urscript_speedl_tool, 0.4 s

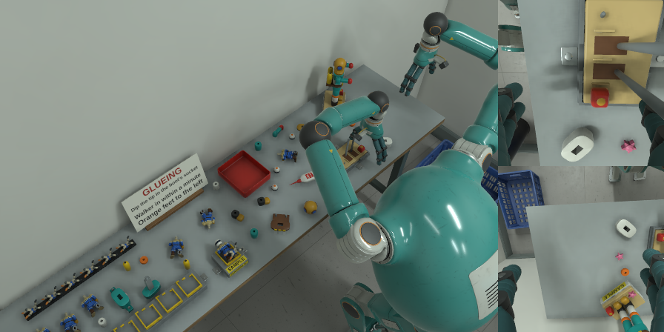R 550 1235 1295, 1 100 -1, -76 0 -65, 126, tips 0 -75 146, 12 74 147, -12 74 147. L 379 1419 1147, 0 100 0, -63 1 78, 126, tips 0 73 146, 12 -70 147, -12 -70 147. Base. Camera 1475, -3 80 60, 100 3 0

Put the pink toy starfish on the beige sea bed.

speedl(in_tool([0.000, 0.000, 0.010, 0.00, 0.00, -0.11]), a=5) # right
rq_move(6) # right
set_thumb([0.000, 0.020, 0.000]) # right
set_index([0.000, -0.020, 0.000]) # right
set_middle([0.000, -0.020, 0.000]) # right
speedl(in_tool([0.007, 0.003, -0.010, -0.01, 0.00, 0.09]), a=5) # left
rq_move(0) # left
set_thumb([0.000, 0.000, 0.000]) # left
set_index([0.000, 0.000, 0.000]) # left
set_middle([0.000, 0.000, 0.000]) # left
set_base([0.000, 0.000, 0.000])
